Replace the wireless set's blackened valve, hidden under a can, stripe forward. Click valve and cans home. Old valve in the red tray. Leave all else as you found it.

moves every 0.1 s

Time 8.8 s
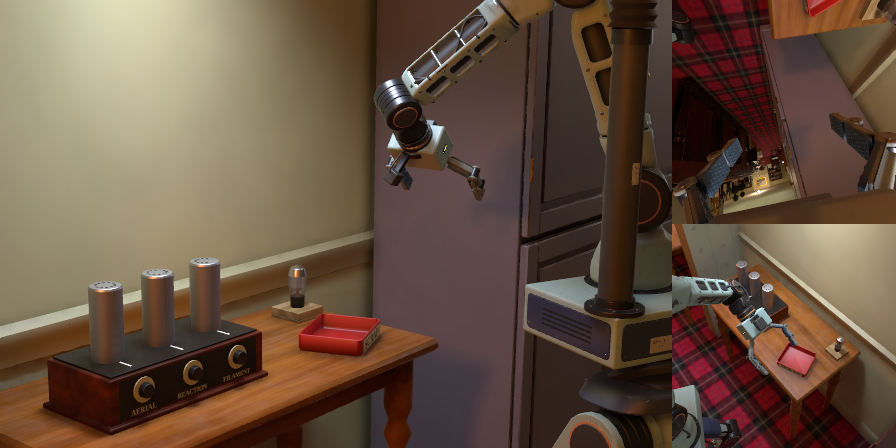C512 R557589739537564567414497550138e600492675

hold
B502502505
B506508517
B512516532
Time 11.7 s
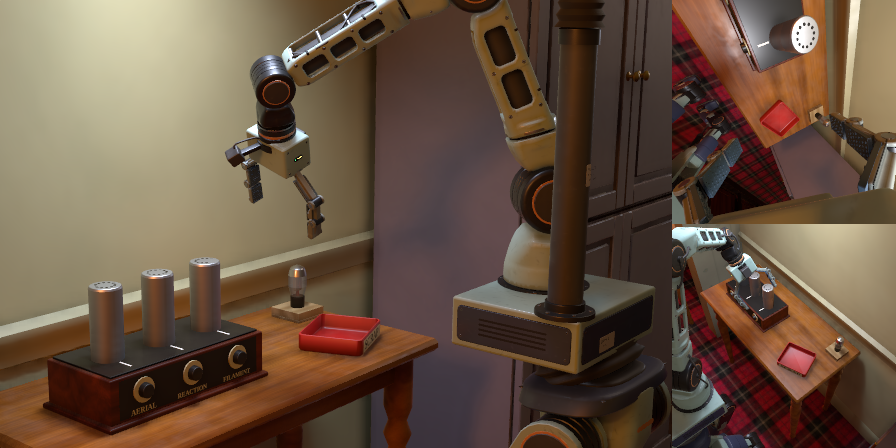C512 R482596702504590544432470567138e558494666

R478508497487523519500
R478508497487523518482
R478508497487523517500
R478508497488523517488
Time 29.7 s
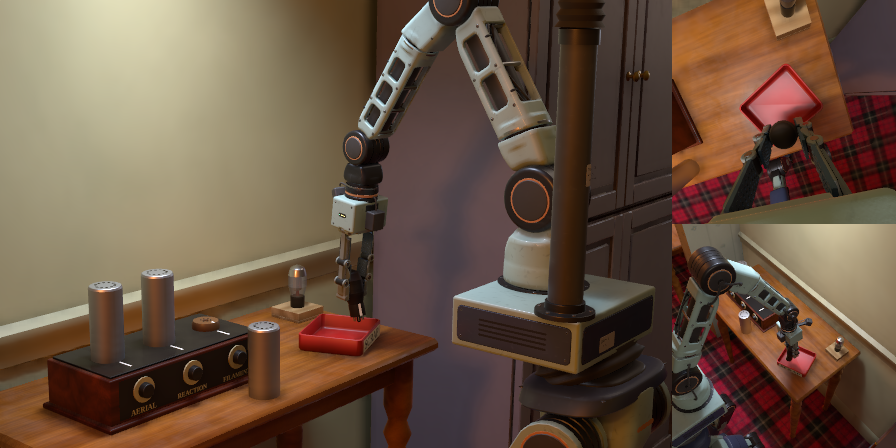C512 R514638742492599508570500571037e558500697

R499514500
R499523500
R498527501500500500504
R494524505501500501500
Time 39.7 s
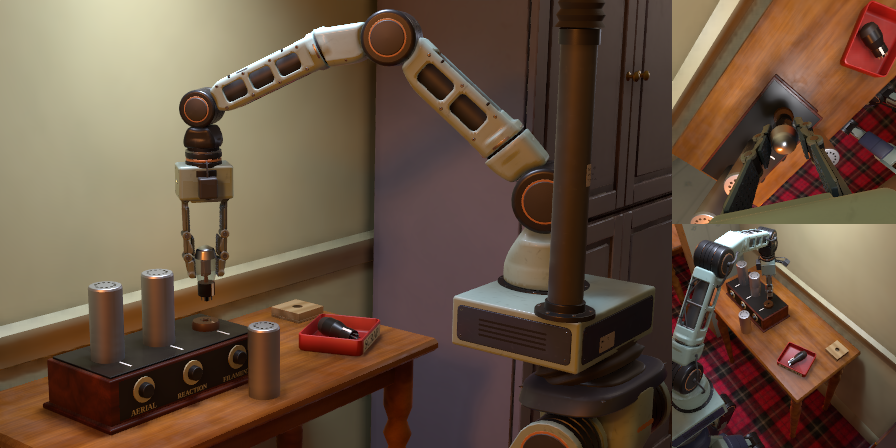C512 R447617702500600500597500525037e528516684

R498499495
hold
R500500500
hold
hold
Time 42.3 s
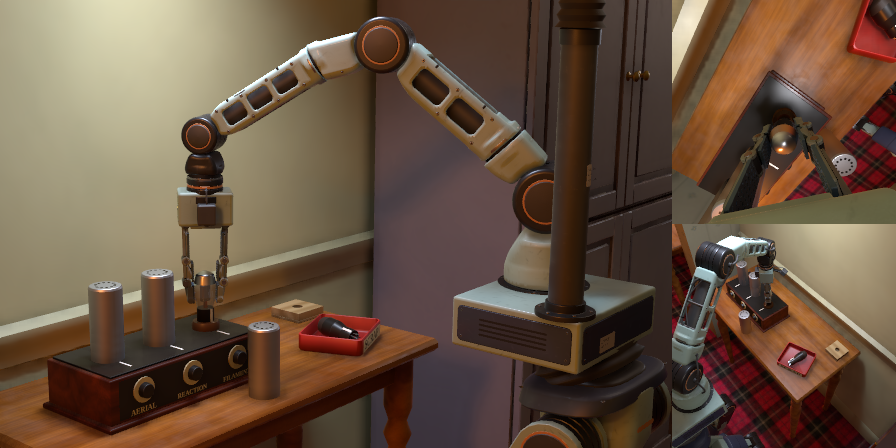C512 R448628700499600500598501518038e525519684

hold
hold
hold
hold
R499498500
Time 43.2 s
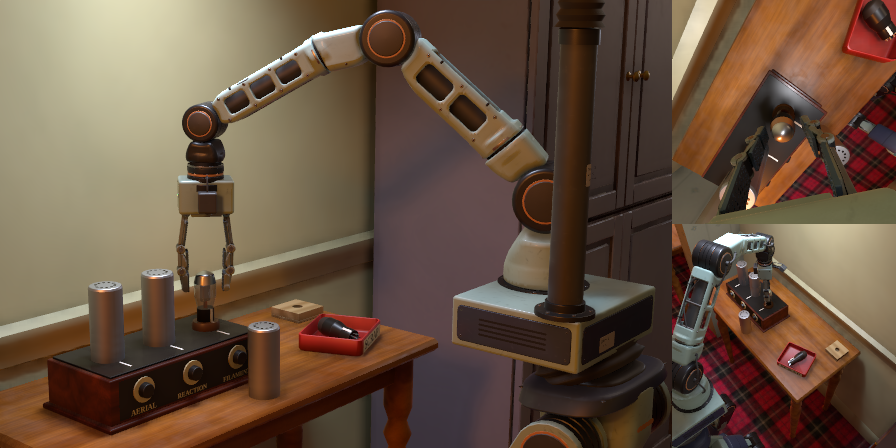C512 R448621699499600500598501519062e528515683

R512473488503490501500
R520486485505484502504
R527496481507478504500
R532502479509473504503
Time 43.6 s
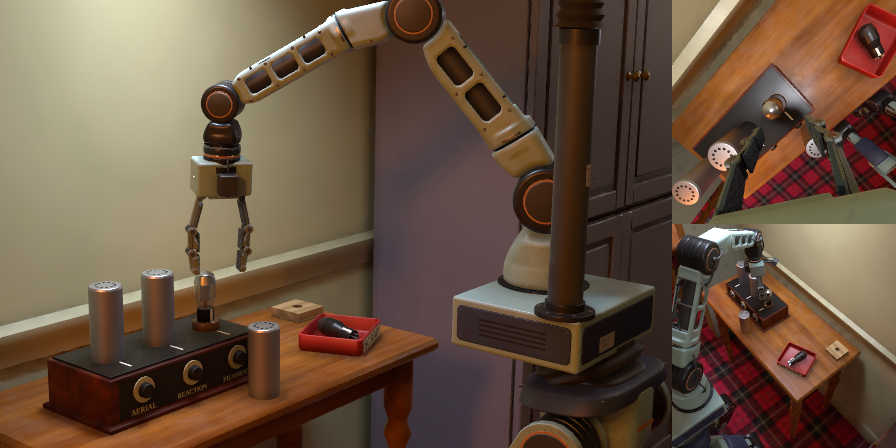C512 R456613693494600506591503541071e539505678

R534506476509470504500
R532509477509471505500
R530514478508471506500
R528518479507471506500
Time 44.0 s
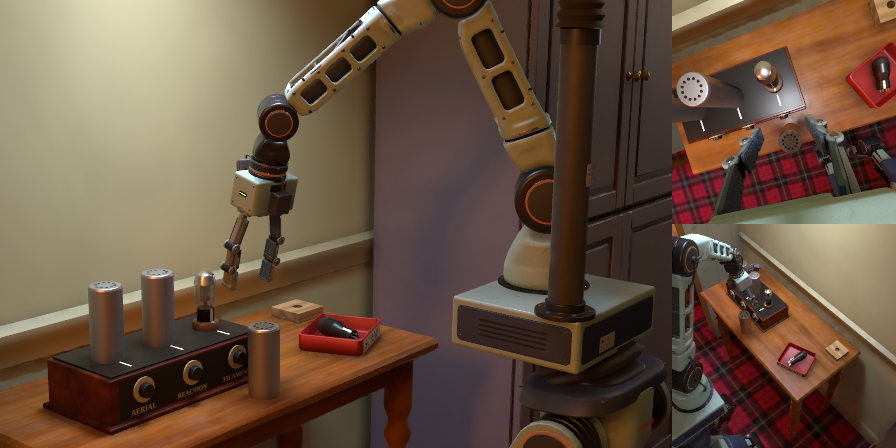C512 R470617683480597514564502577074e554496672

R525520482506474506500
R520519485504479506503
R513515489502484504503
R508510493501490502500
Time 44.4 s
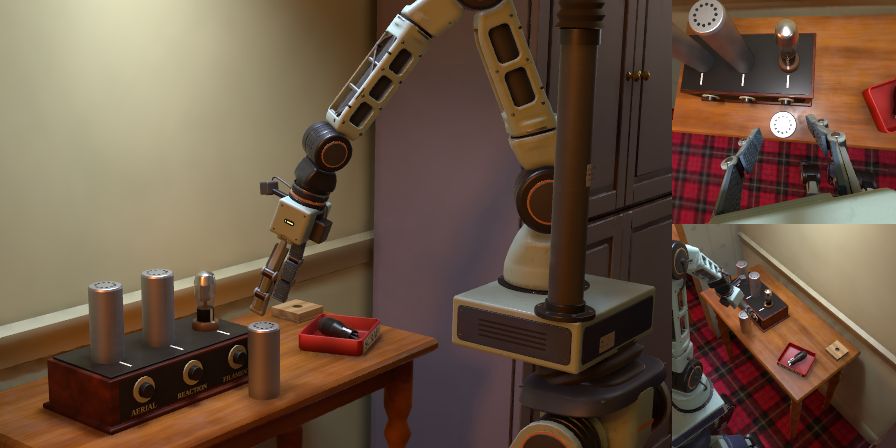C512 R479625676467593512535500594077e560493669

R504505497501496501500
hold
R500500500500500500500
hold
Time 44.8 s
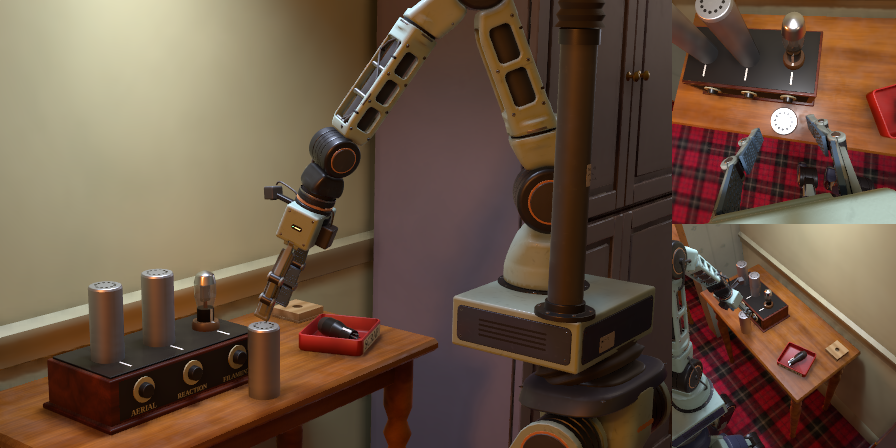C512 R480626676465593512531500595077e560493668

hold
hold
R498506500
R496512501
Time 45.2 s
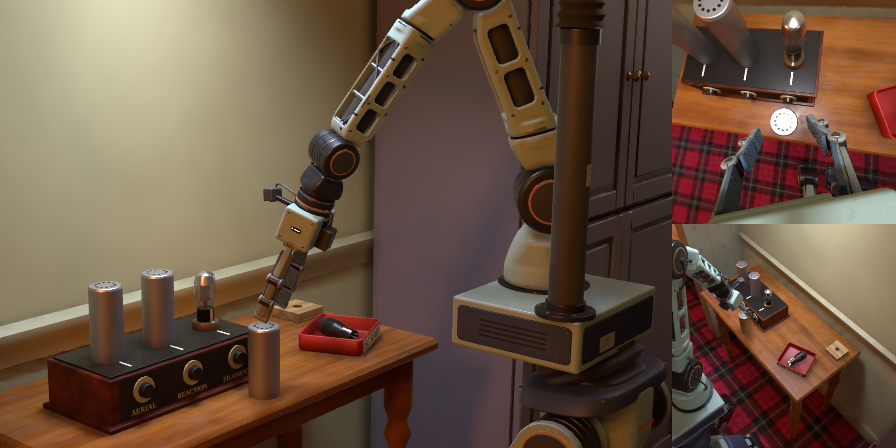C512 R480628676465593512531500595077e559493668

R493521502
R492527503
R492529503
R493527502500500500489
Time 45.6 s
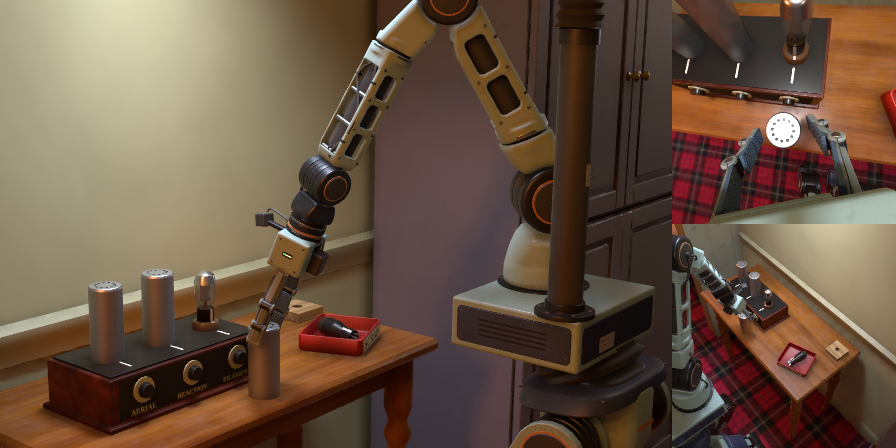C512 R476639677465593512531500595077e548498666

R496520501
R498513501
R499506501
hold
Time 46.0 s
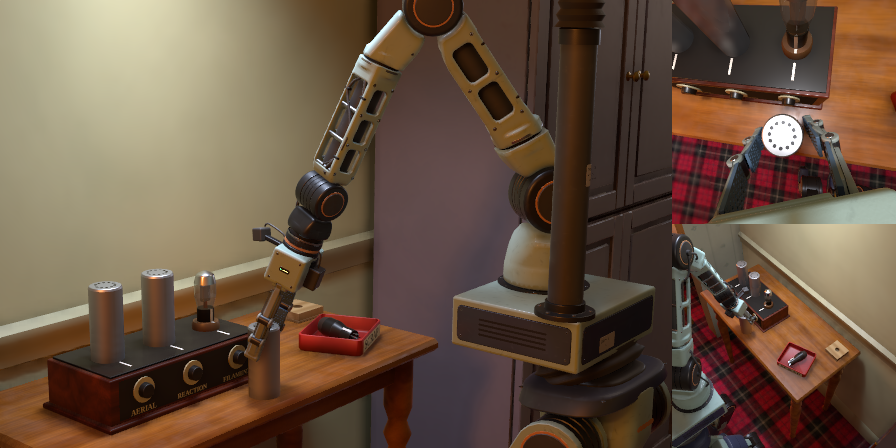C512 R475645677465593511531500595066e542502663

hold
R501500500500500500477
hold
hold
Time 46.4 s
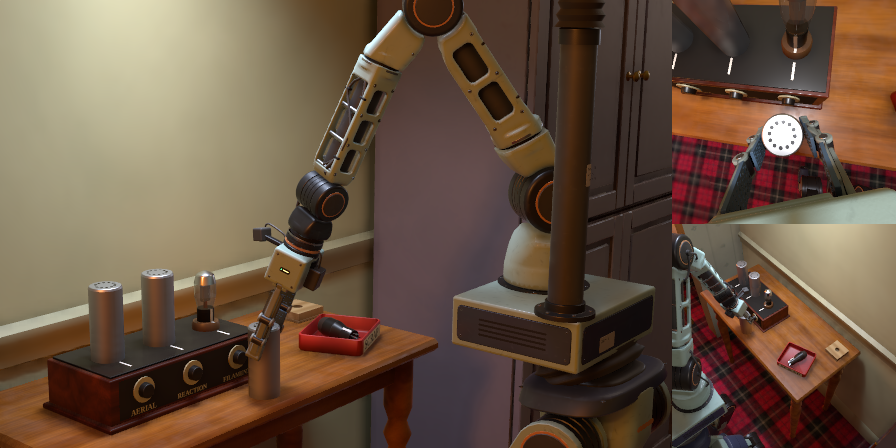C512 R475645677465593511531500595054e542502662

hold
hold
hold
hold
hold
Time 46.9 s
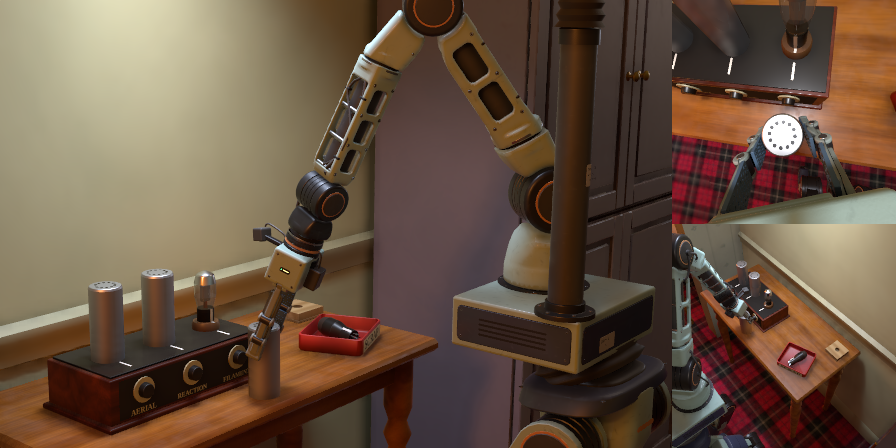C512 R475645677465593511531500595053e542502662

R500492500
R500482500
R500469500
R500459500
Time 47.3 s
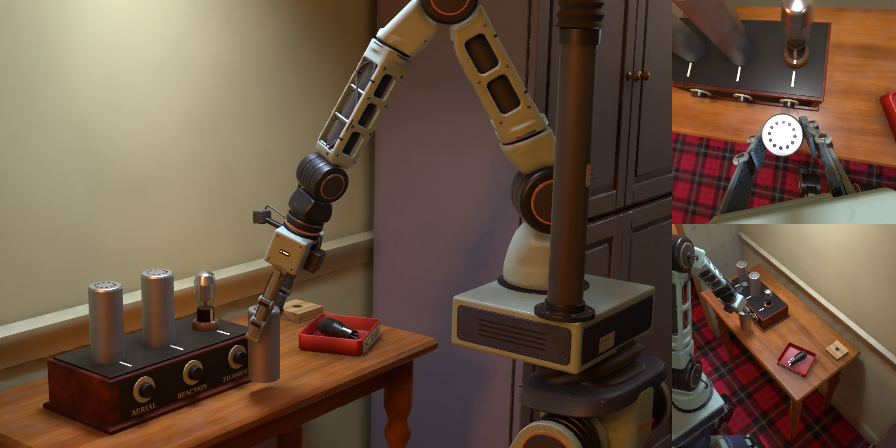C512 R475634677465593512531500595053e548498667

R500453500
R500450500
R498449501
R496450503
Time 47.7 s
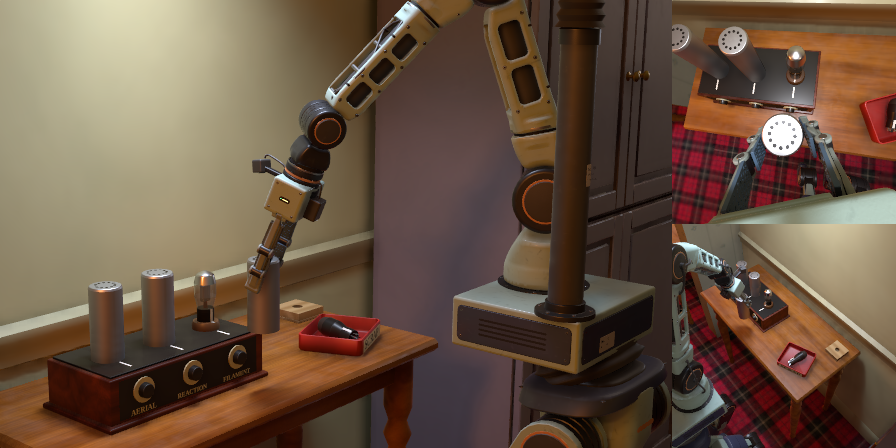C512 R475612677465593511531500595053e565491671

R488453510
R480459517
R471469524
R465478529
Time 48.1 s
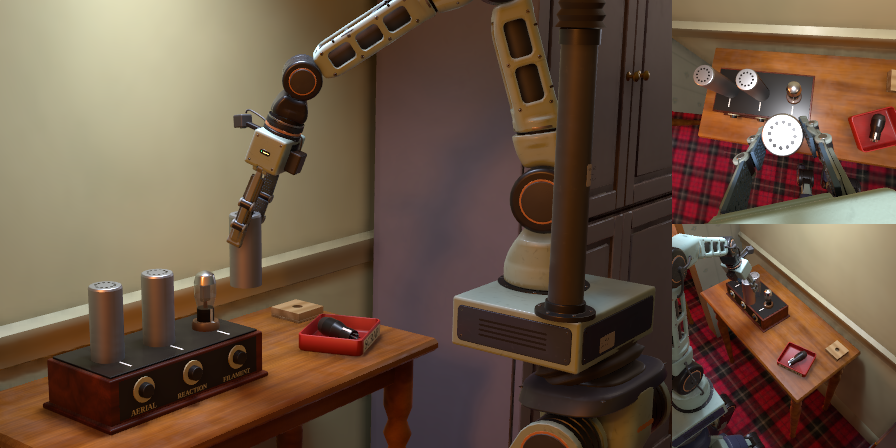C512 R465596685466593511531500595053e569491672

R463484532
R463487532
R468492527
R476498521e481510514
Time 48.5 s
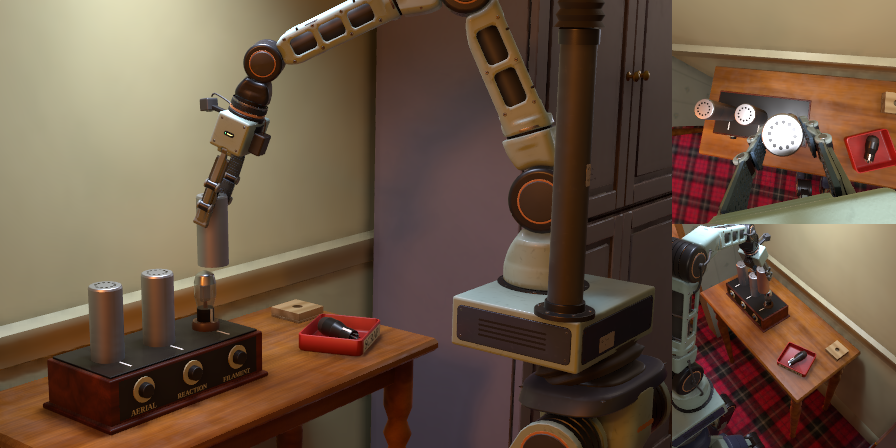C512 R450592698466593511531500595053e557495679

R486512513e486508511
R493526506e487507507
R498537501e487507504
R500541500e485509504
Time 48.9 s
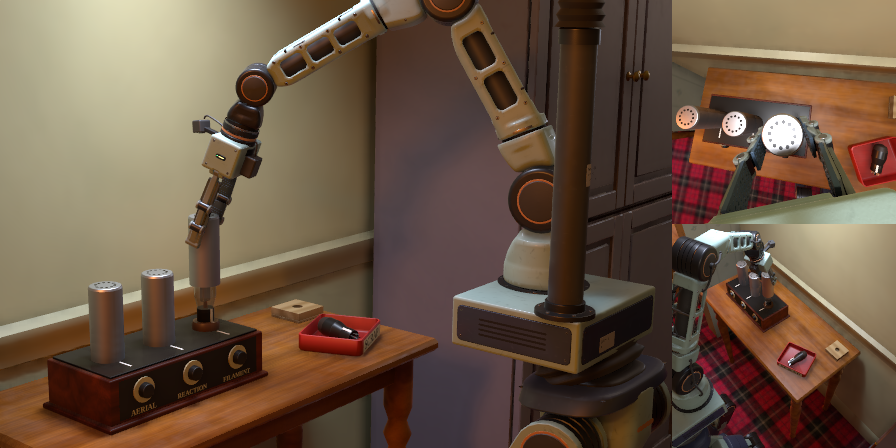C512 R447604700465593511531500595053e551499683

R500541499e484510504
R500539500e484510504
R500532500e486509503
R501523499e489507501
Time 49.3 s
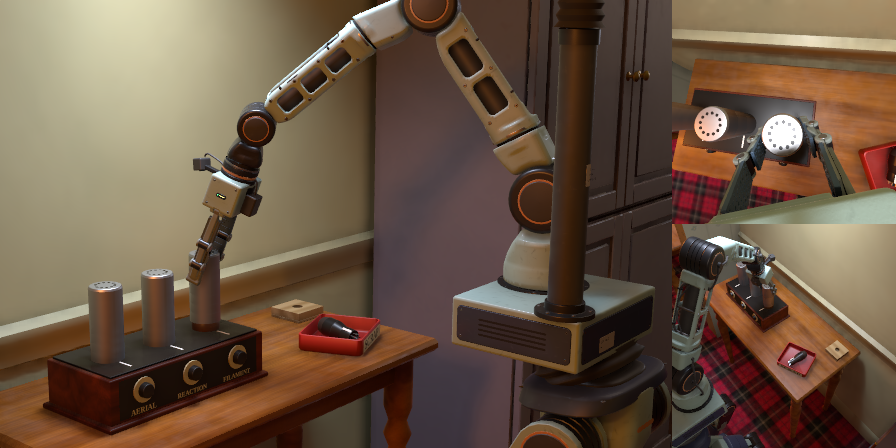C512 R447619700465593511531500595053e544503685

R501517500e492505501
R500515500e493505501
R500514500e493505501
R501518500e492506501
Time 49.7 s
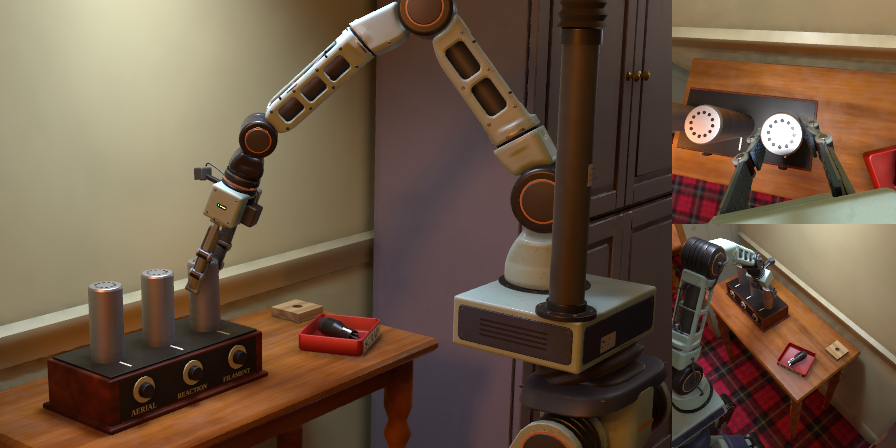C512 R447623700464593511531500595054e541505685

R502517500e494505501
Re495504501
hold
hold
R501505499
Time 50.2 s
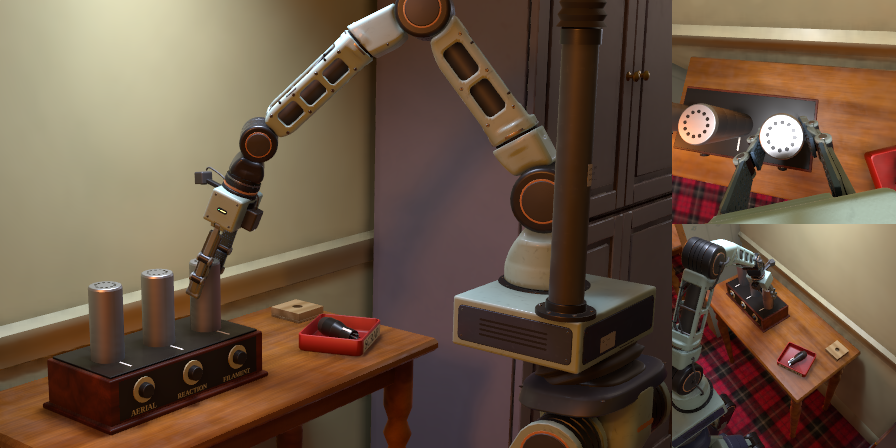C512 R447624700464593511531501595053e541505685

R501501499500500498518
R501500499
hold
hold
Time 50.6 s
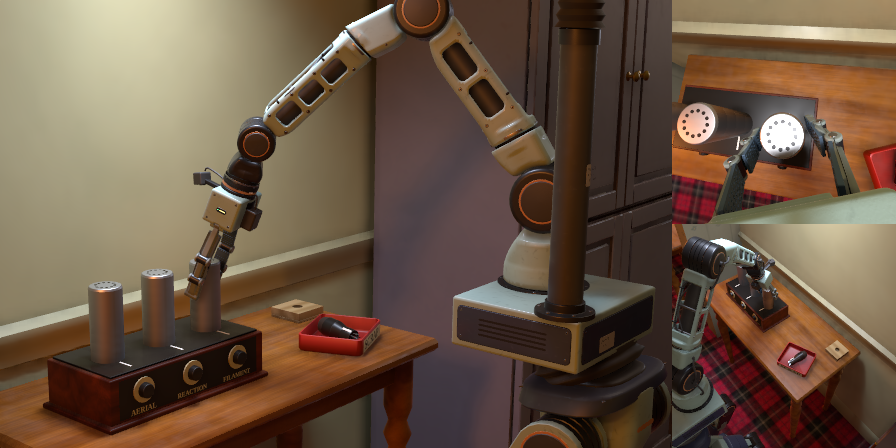C512 R447624700466593511531500595072e541505685

R500498500
R503492499
R508485498500500500507
R515474496
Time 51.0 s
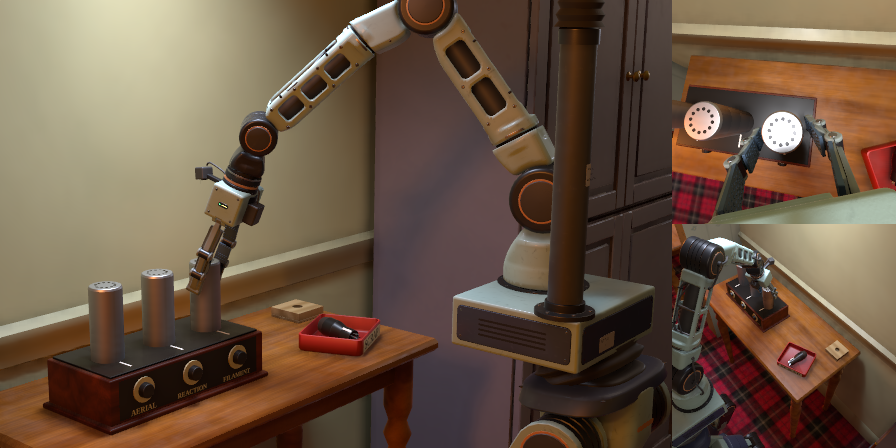C512 R449621700466593511531500595072e543503684

R522466493500500500516
R529462490
R533464489500500500511
R533466489
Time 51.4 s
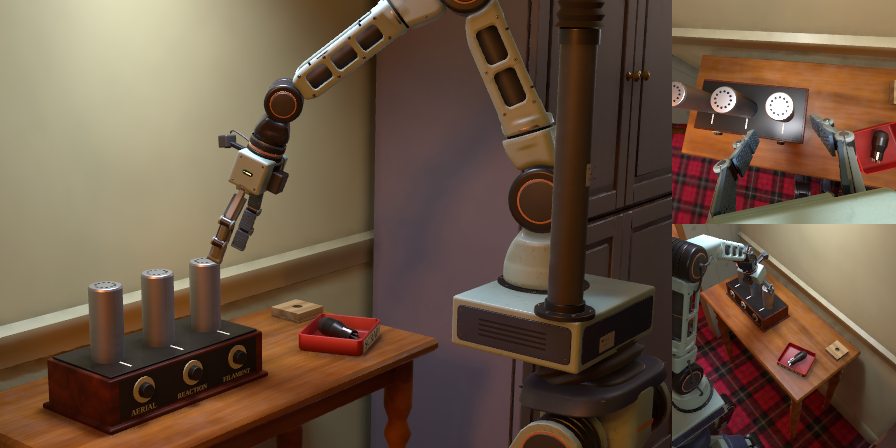C512 R461605696465593512531500595094e560494679

R530470490500500499506
R522478492
R514486495
R506494498
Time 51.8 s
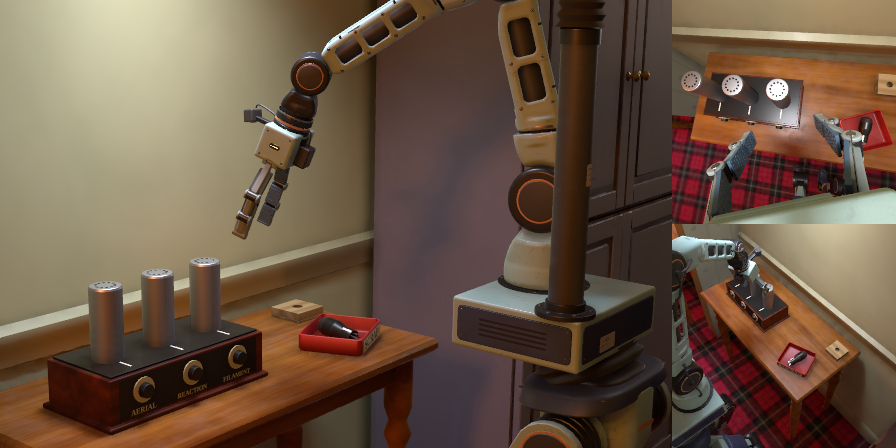C512 R471595693465593512531500595099e573490673

hold
hold
hold
hold
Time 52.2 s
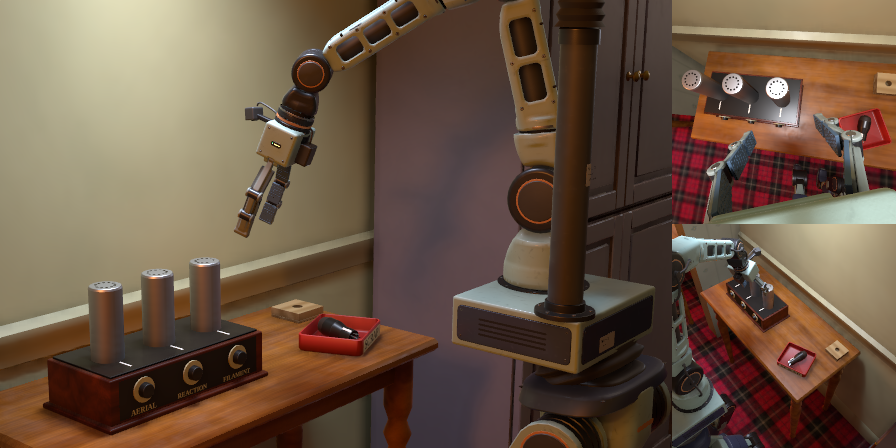C512 R471595692466593512531500595099e573490673

hold
hold
hold
hold
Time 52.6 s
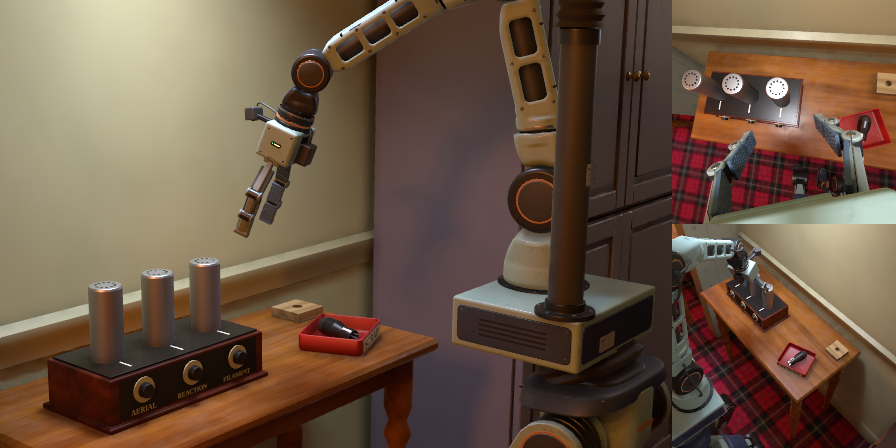C512 R471595692466593512531500595099e573490673

hold
hold
hold
hold
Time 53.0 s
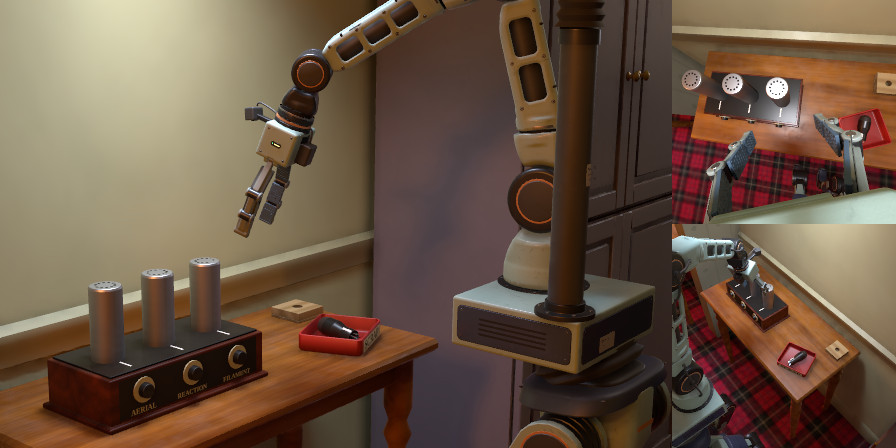C512 R471595692466593512531500595099e573490673

done
